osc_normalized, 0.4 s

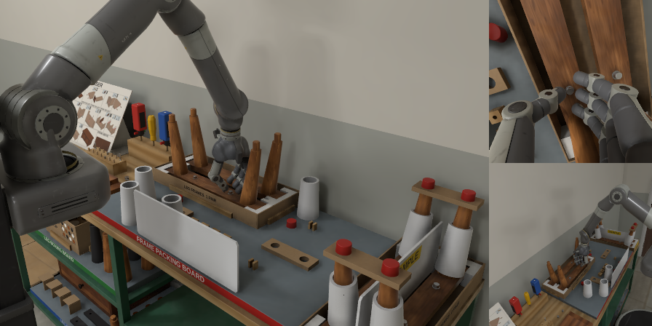R 636 113 880, 10 15 -98, 97 -25 7, 15, tips 0 -20 175, 30 13 177, 0 18 178, -30 14 177. Base. Camera -206 -923 1515, 60 70 -39, 75 -66 0

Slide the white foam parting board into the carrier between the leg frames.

[-0.004, 0.002, 0.450, 0.000, 0.000, 0.000, 0.72, 0.000, -0.012, 0.000, 0.000, 0.034, 0.006, 0.000, 0.010, -0.001, 0.000, 0.028, 0.006, 0.000, 0.000, 0.000]
